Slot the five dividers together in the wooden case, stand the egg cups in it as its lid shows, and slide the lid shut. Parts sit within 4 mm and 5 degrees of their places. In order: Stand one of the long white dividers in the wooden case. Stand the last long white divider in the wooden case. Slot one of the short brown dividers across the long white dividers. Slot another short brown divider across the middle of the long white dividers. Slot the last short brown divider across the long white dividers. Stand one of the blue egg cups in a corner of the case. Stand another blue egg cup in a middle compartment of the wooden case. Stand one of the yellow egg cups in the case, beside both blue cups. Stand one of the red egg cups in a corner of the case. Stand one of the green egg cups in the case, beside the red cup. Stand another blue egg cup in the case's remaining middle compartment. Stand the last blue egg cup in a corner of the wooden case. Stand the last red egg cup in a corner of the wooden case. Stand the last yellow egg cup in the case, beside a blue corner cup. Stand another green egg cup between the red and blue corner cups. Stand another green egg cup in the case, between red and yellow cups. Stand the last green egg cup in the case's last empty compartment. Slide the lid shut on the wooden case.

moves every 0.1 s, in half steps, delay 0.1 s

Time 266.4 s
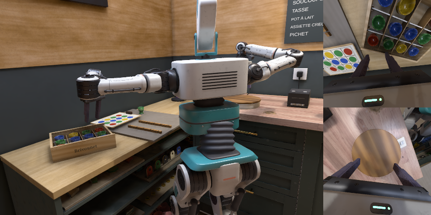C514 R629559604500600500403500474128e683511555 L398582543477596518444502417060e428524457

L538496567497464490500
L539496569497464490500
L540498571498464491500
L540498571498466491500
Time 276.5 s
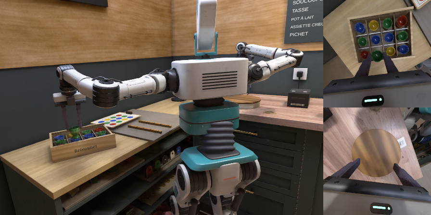C514 R629559604500600500403500474128e683511555 L393576490492598515588500548045e452526430

L501518502
L501534502
L500550500
L500558500
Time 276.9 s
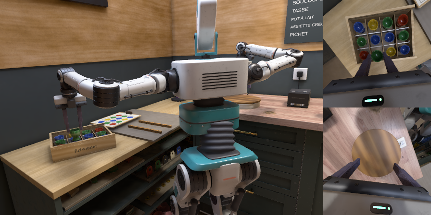C514 R629559604500600500403500474128e683511555 L393580491492598515588500548045e452526430

Re500500500 L501556502e505516496
L500548500e503516497
L502536499e503510500
L502522499500500500510
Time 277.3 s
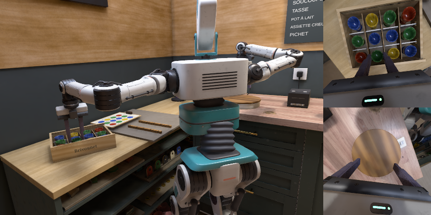C514 R629559604500600500403500474128e683512555 L393593491492598515588500548045e453529429

L500510500500500500506
hold
hold
hold
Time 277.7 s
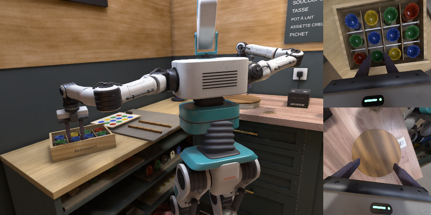C514 R629559604500600500403500474128e683511555 L393595491492598515588500548053e454530429

hold
hold
hold
L500480500
L501460504500500500482
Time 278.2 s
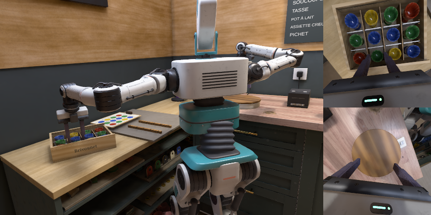C514 R629559604500600500403500474128e683511555 L393596491492598515588500548051e453530429

L509448529
L517446558500498500500e471490519
L524460582499492498500e456492534
L528478594497488497500e445492546
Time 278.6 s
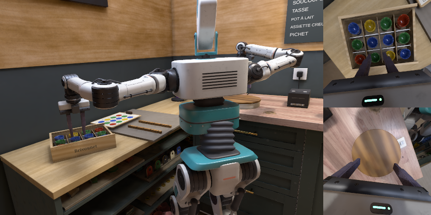C514 R629559604500600500403500474128e683511555 L395585497491598515587500549034e450527431

L529490598495488497500e439490558
L530494599496490498500
L529496601499490498500
L530496599497490497500
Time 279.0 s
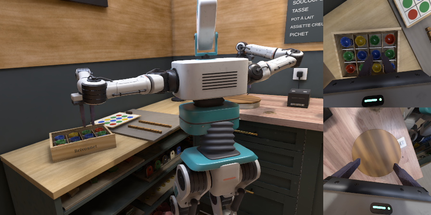C514 R629559604500600500403500474128e683511555 L402582519492599511583500556033e437525443

L530496599497490497500
L529498601499490498500
L528498599499490498500
L530498599499490498500
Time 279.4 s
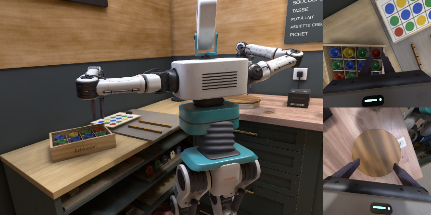C514 R629559604500600500403500474128e683511555 L408581541493599508578500562033e426524462

L530498599497490497500
L530500599497490497500
L530500599499490498500e489502603
L530502599500490497500e496500602
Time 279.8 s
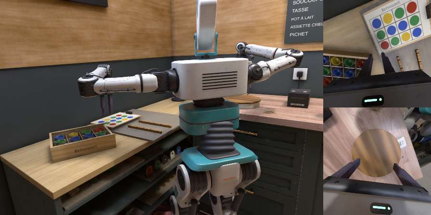C514 R629559604500600500403500474128e683511555 L415581564495600505573500569033e419526486

L529502601500490497500e503500601
L528504599499490498500e512502605
L529502601499490498500e520500603
L530504599499490498500e529500601
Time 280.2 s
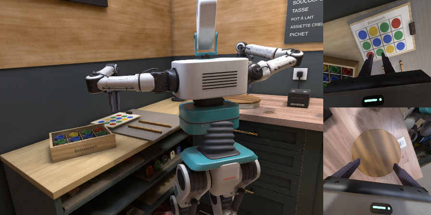C514 R629559604500600500403500474128e683511555 L422581586497600503567500574033e421526510

L530506599499490498500e537498601
L530506599499490498500e548498598
L529508598500488497500e556498599
Re500502500 L528512594500486497500e568496594
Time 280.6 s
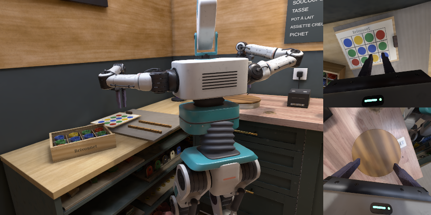C514 R629559604500600500403500474128e683511555 L429582608499600501561500579033e430526533

L522520580
L517526564501496502500
L509532542
L504536523
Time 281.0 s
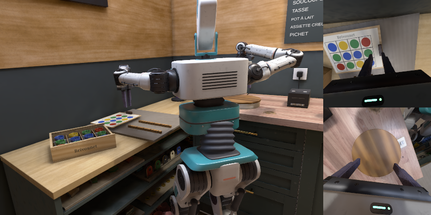C514 R629559604500600500403500474128e683511555 L435586626500600500555500584033e446525552

L500524510
L500510503
hold
hold
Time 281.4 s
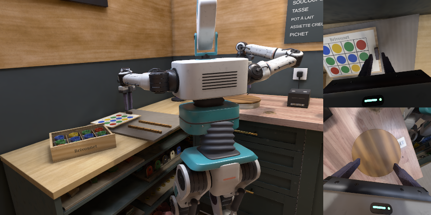C514 R629559604500600500403500474128e683511555 L436592629500600500555500584033e449527555

hold
L499510498
L497522500
L497528500
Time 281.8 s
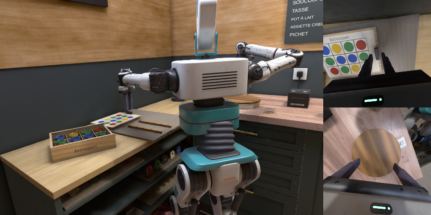C514 R629559604500600500403500474128e683511555 L436592629500600500555500584033e449528555

L500526500
L500524500
L500522500
L500514500
